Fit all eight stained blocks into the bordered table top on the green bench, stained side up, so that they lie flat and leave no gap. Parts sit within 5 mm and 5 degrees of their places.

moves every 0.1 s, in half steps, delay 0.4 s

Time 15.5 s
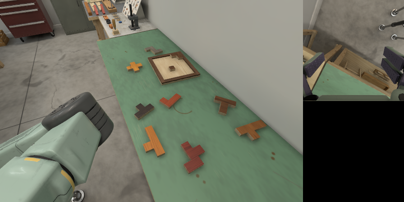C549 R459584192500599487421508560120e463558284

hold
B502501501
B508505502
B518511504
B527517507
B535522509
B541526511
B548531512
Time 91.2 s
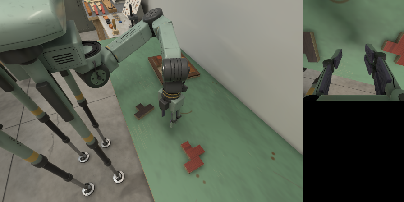C549 R514626333500600500566500425052e503564423

B470538500
B470538500
B472536500
B477531500
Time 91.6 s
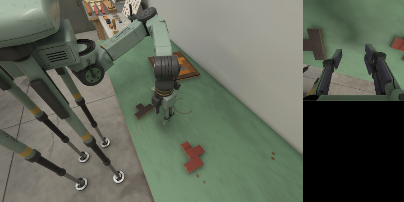C549 R506626338500600500566500425052e495564427

B482524500
B488516500
hold
hold
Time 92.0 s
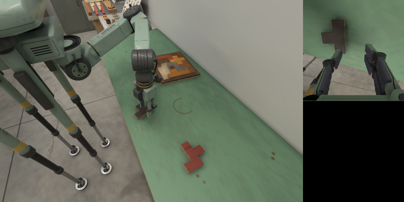C549 R489625348500600500566500425052e478564437

hold
hold
hold
hold
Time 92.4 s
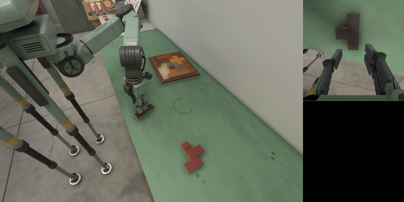C549 R481625352500600500566500425052e470564442

hold
R498514502
R498530504
R498544504
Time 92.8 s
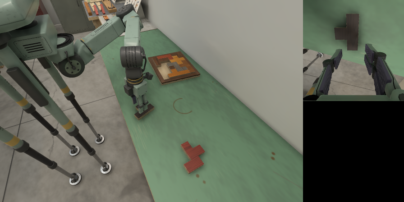C549 R482625352500600500566500425052e470564442

R498552502500502500500
R498552500
R500548500
R500536500
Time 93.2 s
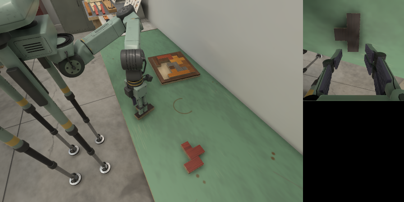C549 R481629353500600500566500425052e470565442

R500524500
R500512500
hold
hold
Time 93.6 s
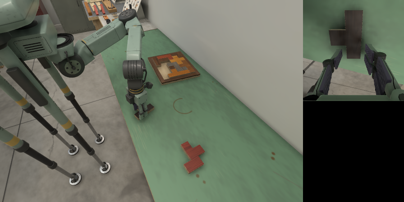C549 R481640353500600500565500424052e472569442

R500500500500500500460
R500500500500500500460
R500500500500500500460
R500500500500500500460
R500500500500500500460
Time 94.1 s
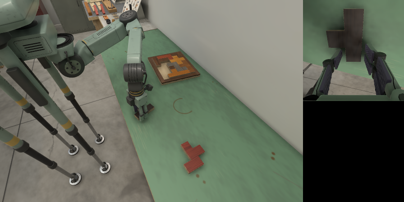C549 R481642353500600500565500424052e473570442

hold
hold
hold
hold
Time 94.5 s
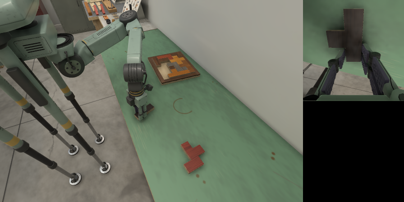C549 R481642353500600500565500424035e473570442

hold
R500482502
R502460508500504500500
R511440526500518498500e477488527
R519434548500532496500
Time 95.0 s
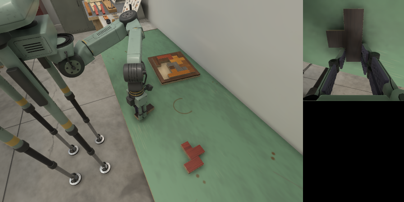C549 R481642353500600500565500424035e473570442

R526446567500544492500
R532460581502554488500
R534478585504556486500
R538490589506558484500
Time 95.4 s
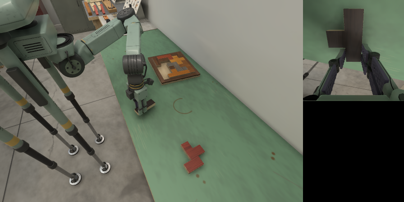C549 R482633356501600499559499419035e470568445

R538496591508560486500
R536498589510560490500
R536500589514560492500
R536500589516558492500
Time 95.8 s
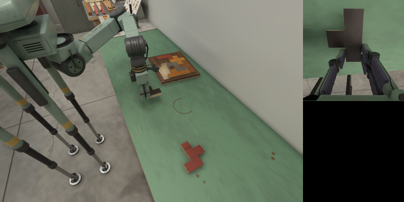C549 R489626373509600499525496403035e458570458

R536500591518558490500e445528533
R534500589518558490500
R534500587520558492500
R536498589520558494500
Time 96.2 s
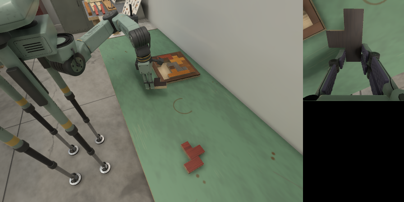C549 R497626391516599500483503402035e445577469

R534500585516556504500
R532502583512554516500
R528504577507552526500
R528506573503550530500
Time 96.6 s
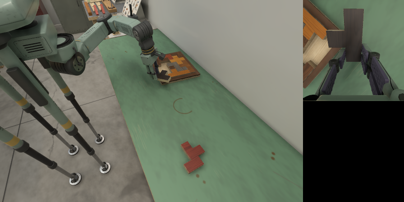C549 R504626410523597504445516418035e434582475

R526514567499546526500
R521522558496540520500e512484494
R515528544498530510500e500482498
R511526528500520502500e500500500
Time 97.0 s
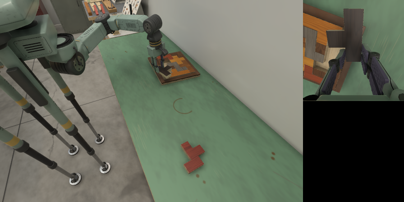C549 R510626427512599503417512446035e430583476

R506518512e498510502
R502508504
R500500500502500500500
hold
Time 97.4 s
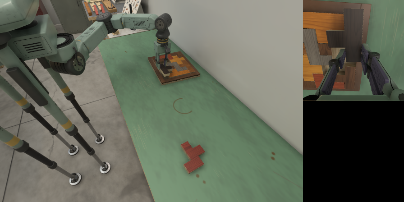C549 R514631438500600500405500468035e433581475

hold
R502504500
R504506500498502500500
R502510500
